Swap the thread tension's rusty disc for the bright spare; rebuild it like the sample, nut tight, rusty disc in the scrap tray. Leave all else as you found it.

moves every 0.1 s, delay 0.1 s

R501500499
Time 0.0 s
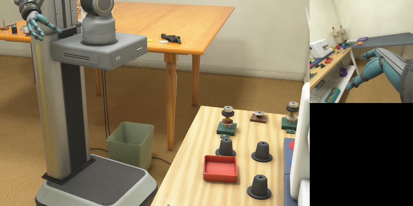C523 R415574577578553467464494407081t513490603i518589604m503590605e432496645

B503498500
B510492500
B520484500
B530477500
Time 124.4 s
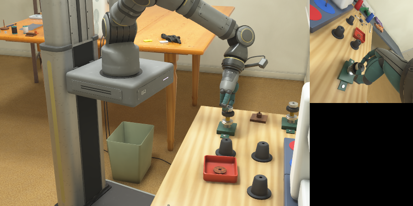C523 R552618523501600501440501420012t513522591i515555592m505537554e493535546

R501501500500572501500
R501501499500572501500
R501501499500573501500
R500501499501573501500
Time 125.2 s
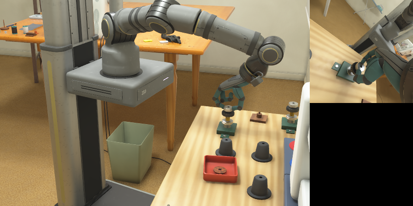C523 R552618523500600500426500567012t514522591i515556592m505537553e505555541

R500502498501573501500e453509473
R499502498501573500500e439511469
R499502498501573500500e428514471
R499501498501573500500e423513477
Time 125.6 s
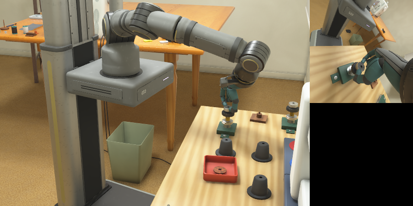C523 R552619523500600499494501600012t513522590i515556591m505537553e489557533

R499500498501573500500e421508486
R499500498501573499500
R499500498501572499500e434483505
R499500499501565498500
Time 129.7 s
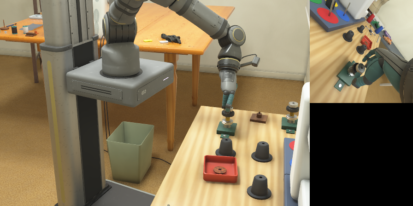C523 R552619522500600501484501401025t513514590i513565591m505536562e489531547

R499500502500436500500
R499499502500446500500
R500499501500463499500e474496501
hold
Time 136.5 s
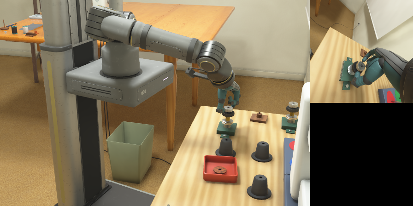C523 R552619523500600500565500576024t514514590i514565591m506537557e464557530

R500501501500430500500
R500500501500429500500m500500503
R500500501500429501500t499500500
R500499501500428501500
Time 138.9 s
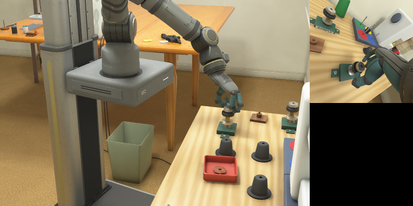C523 R552619523500600500557500418025t513514590i513565591m506537562e470528546

hold
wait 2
R500500500t500502500i500497500
Rt501504500i501495500
hold
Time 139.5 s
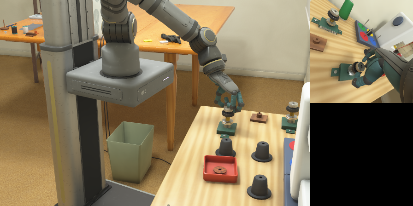C523 R552619523500600500558500419024t513514590i513565591m506537562e470528546

Ri501495500
Rt500502500i500495500
Ri500495500
Rt500503500i500495500
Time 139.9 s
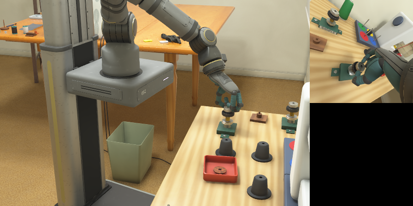C523 R552619523500600500558500419016t514518590i514558592m506537562e470528546

Rt501504500i500501500
R500500500500499500500t501504500
Rt500501500i500499499
Rt500507498i502489496m500500499
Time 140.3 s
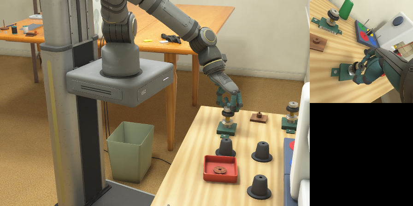C523 R552619523500600500558500419014t514521590i514558592m506537562e470528546

Rt501513495i503483493m500500497
R500500500500504500500t501510496i502488495
R500500500500521500500m500500497
R500500500500541500500t501513495i502486493m500500497
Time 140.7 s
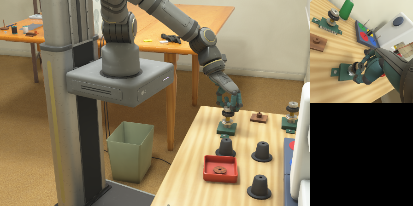C523 R552619523500600500557500418012t514522590i514556591m506537560e471528546

R500500500500557500500t501515493i503484491e542509497
R500500500500565500500t502518492i504482490m500500497
R500501500500569500500t503520490i505480488
R500501500500570501500t503522488i505478486m500500498
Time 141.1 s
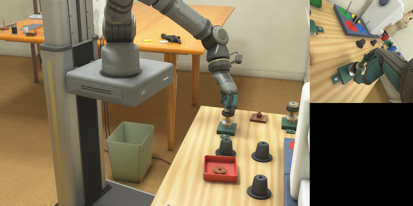C523 R552619523501600501502501400012t513522591i514555591m506537556e484531545

R500501500500570501500t503523487i505478485m500500498e547530497
R500501500500570501500m500500498
R500501500500570501500m500501498
R500501500500570501500
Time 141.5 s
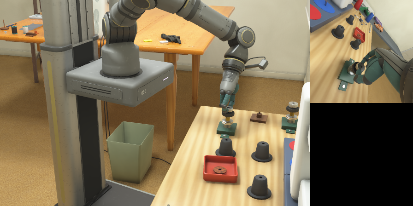C523 R552619523501600500433501426011t513522591i515555592m506537554e498540544

R500501500500569501500
R500501500500569501500
R500501499500570501500
R500501499500570501500
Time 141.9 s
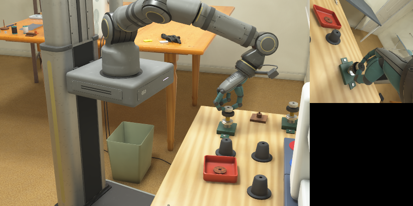C523 R552619523501600500400501492012t513523591i515556592m506538553e505550543

R500501499501570501500
R500502499501570500500
R500502499501570500500
R500502499500570501500e469506480
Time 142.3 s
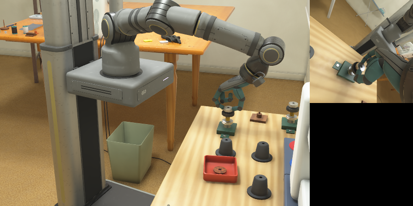C523 R552619523501600500422501563012t513523591i515556592m506538553e504556540

R500502499501570501500e454505476
R499502499501570501500e442509472
R499502499501568500500e432511474
R500501499501566500500t505523486i505477485e431512479
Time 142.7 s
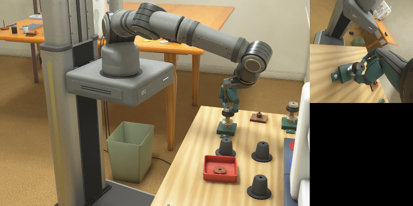C523 R552619523500600499486501599012t512523591i515556592m506538553e489558533

R500501499501562500500e433507487
R500501499501559499500e437501494
R500501499501554499500
R500500499501550499500
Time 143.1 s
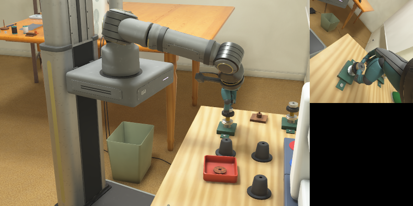C523 R552619523500600499550501587012t512523591i514556592m506538553e469558530

R500500499501545500500
R500500499501541500500
R500501499501536500500
R500501499500530499500
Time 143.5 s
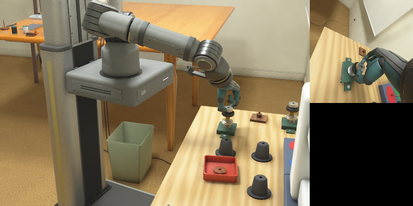C523 R552619523500600500584500554011t511523591i515556592m506538553e460551532

R500500498500521499500e491485507
hold
R500500498500506500500
Rt510523486
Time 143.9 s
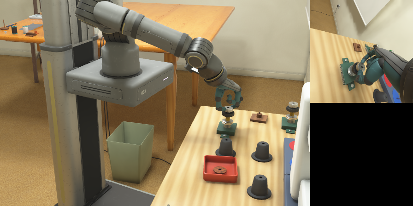C523 R552619523500600500594500535011t509523591i515556592m506538553e458547534

hold
hold
Rt509519491i503482490
Rt503507497i501493497
Rt499500500i501500500
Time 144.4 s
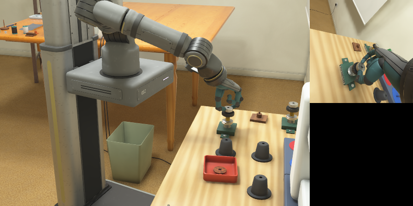C523 R552619523500600500594500534011t509523591i515556592m506538553e458547534

Rt499498500i500501500
Rt499497500i499502500
Rt500497500i500502500
Rt500495500i499506500m500500501
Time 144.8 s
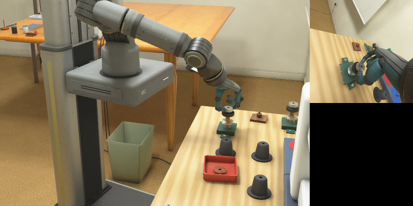C523 R552619523500600500594500533015t508521591i515558592m506538553e458547534

Rt502491500i499511499m500499505
Rt503493500i498507499m500498506
Rt504496500m500499506
Rm500500505
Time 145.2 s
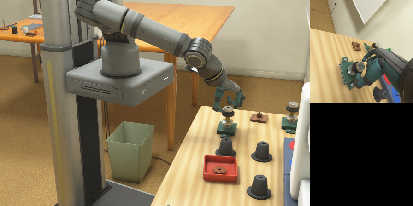C523 R552619523500600500594500533027t510513591i513567592m506536558e458547534

R500498500
R500496500
R500492500
R500488500
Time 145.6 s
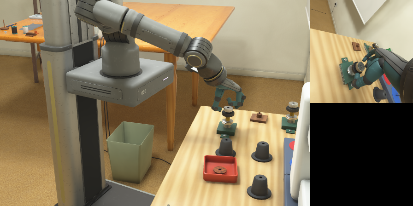C523 R552618523500600500594500533027t513512591i513567591m506537562e458546535

R500485500
R500483500500499500500
R499484501498497499500
R497486503495493497500
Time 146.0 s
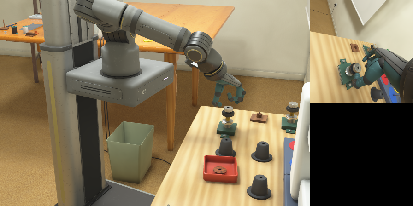C523 R552614523500600500594500533027t513512591i513567591m506537562e457544536

R495487505491489495500
R493486507489486494500
R492485508487484493500
R491484508486483492500
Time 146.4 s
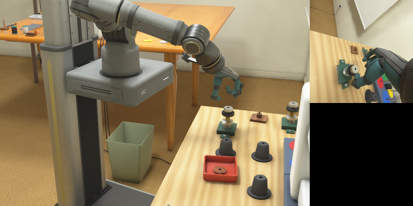C523 R550609524506599491590499544027t513512591i513567591m506537562e452543537

R491484508485482492500
R491483508485482492500
R491483508485482492500
R490483508485481492500
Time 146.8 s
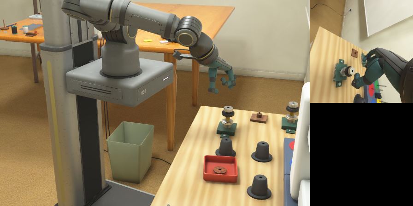C523 R548605526516596479581499559027t513512591i513567591m506537562e447544539

R490484508486481492500
R490484507486482492500
R491485507487483492500
R492486506488485493500
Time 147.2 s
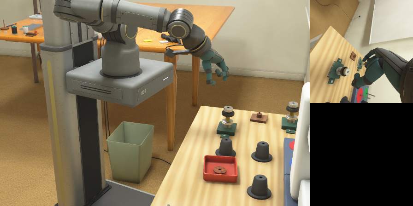C523 R545599529532589468566504575027t513512591i513567591m506537562e439547542

R494489505490487494500
R496491503492490495500
R497495503
R499497501497497499500
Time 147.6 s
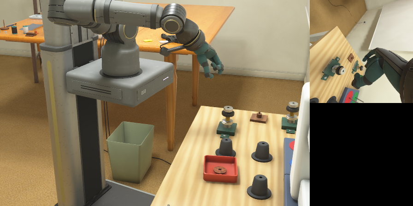C523 R543595530542583463555509583027t513512591i513567591m506537562e435549543

hold
hold
hold
R500500500
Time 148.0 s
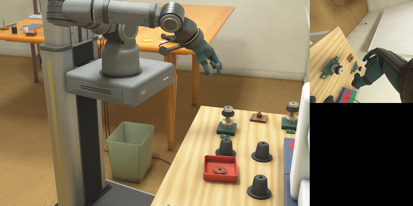C523 R543595530543582462554510584027t513512591i513567591m506537562e435549543

hold
hold
hold
hold
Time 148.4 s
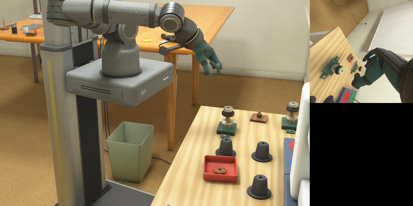C523 R543595530543582462554510584027t513512591i513567591m506537562e435549543

hold
hold
hold
hold
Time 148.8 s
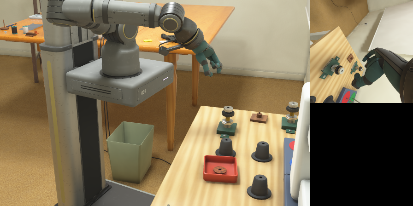C523 R543595530543582462554510584027t513512591i513567591m506537562e435549543

done
